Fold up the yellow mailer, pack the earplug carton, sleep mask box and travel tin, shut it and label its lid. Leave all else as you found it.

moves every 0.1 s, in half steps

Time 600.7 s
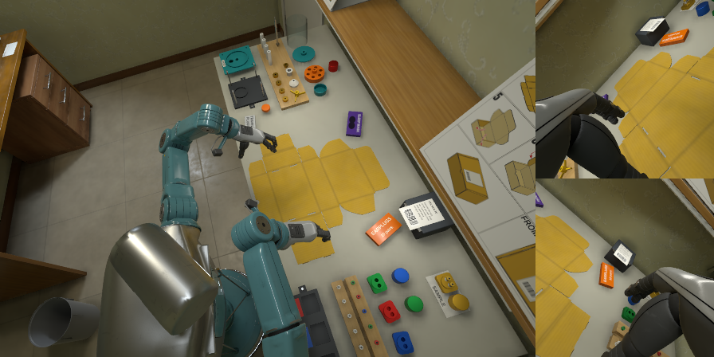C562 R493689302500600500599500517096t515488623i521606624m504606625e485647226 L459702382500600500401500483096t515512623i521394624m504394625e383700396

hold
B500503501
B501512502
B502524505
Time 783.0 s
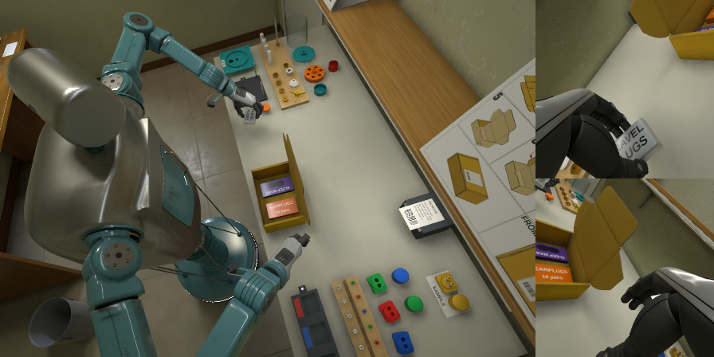C562 R486696293509599511561486578072t515503624i521590626m504590625e426646210 L448719437500600500401500517031t516475623i520431625m504428625e365641472

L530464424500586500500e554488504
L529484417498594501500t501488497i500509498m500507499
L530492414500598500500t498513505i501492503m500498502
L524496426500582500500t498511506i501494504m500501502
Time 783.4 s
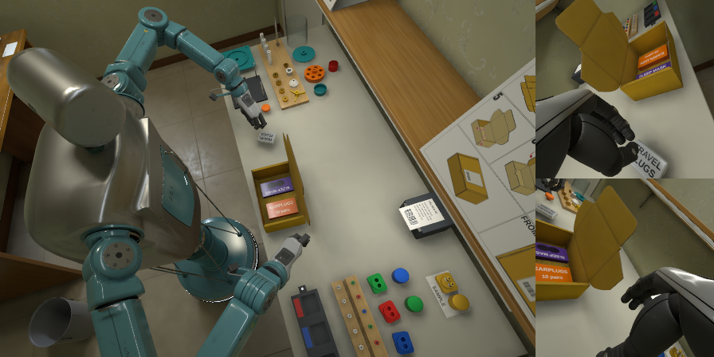C562 R486696293509599511561486578072t515503624i521590626m504590625e426646210 L454715420500600501433499574013t516464622i521439624m504434624e380639472

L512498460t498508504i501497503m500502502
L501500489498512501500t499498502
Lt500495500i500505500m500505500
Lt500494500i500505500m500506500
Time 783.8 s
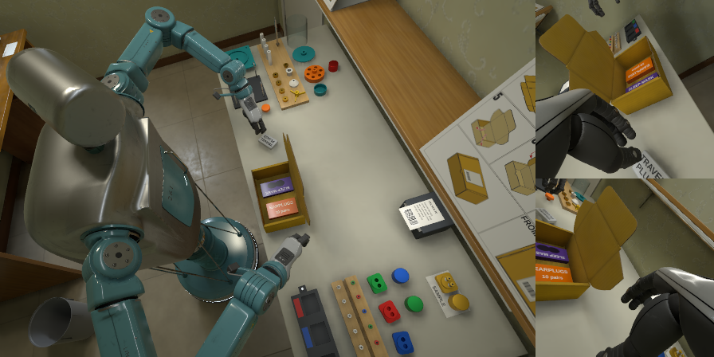C562 R486696293509599511561486578072t515503624i521590626m504590625e426646210 L455715417499600500442500581011t515465625i521440626m504439625e387639470

Lt500494500i500505500m500506500
L500500500i500506500m500505500
Lt500499500i500502500m500501500
L502504503500514500500t500509500i500492500m500493500
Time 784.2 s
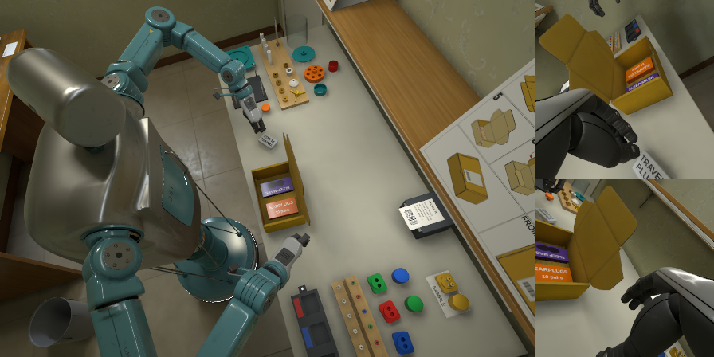C562 R486696293509599511561486578072t515503624i521590626m504590625e426646210 L455715417499600500443500582002t515461625i521445626m504443626e387639470

L505508504500532500500t500515500i500485500m500487500
L508512504500542500500t500519500i500482500m500484500
L509512505500544500500t500519500i500482500m500483500
L509512505500546500500t500518500i500482500m500482500
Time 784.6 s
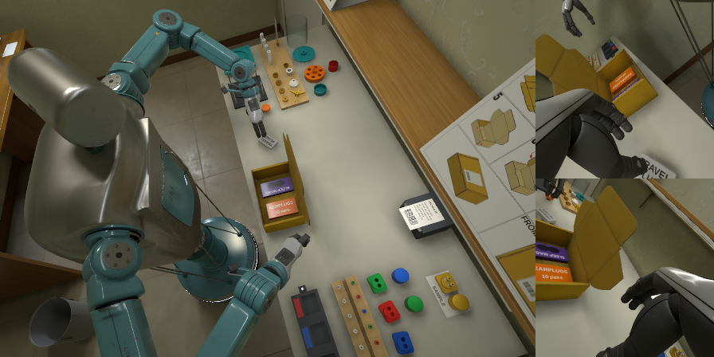C562 R486696293509599511561486578072t515503624i521590626m504590625e426646210 L457717418499600500469500595045t515483625i521423626m504424626e392641469

L509512505500546500500t500516500i500485500m500484500
L509512505500544500500
L509512505500544500500t500505499e542506483
L508512507500546500500
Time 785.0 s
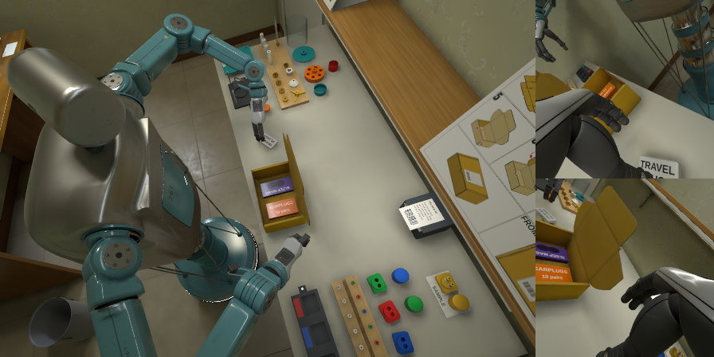C562 R486696293509599511561486578072t515503624i521590626m504590625e426646210 L459720419499600500502500600069t515495625i521411626m504411626e401643466

L509512505502546499500
L508514504502544499500
L509512505500544500500
L508512507500544500500
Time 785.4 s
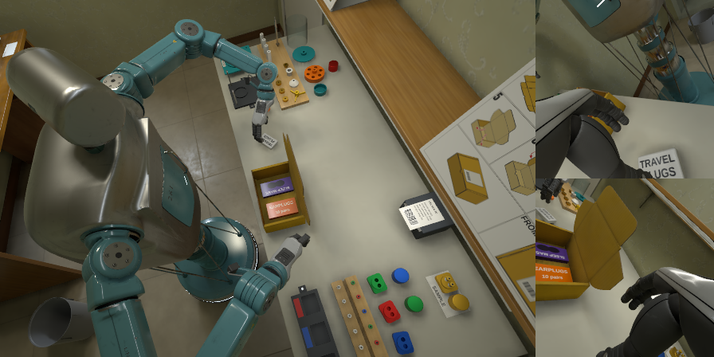C562 R486696293509599511561486578072t515503624i521590626m504590625e426646210 L460722420500600500534500594070t515496624i521411626m504411626e410646461

L508512507500544500500e542506473
L509512505500544500500e542504470
L509512505502544499500e538506471
L505508504502532499500e527506479
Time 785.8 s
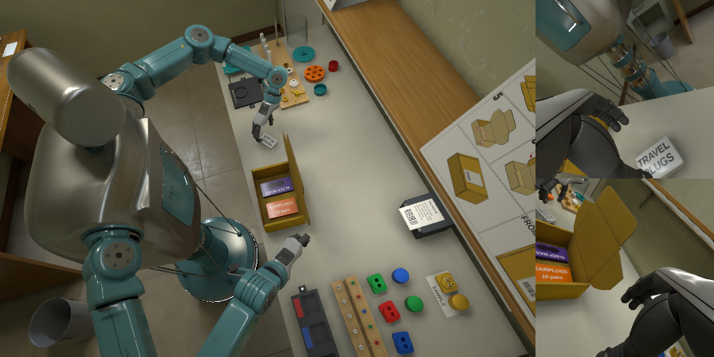C562 R486696293509599511561486578072t515503624i521590626m504590625e426646210 L462725421500600500561500579070t515496624i521411626m504411626e418648455

L501504502
L501500502500504500500
L500500500
hold
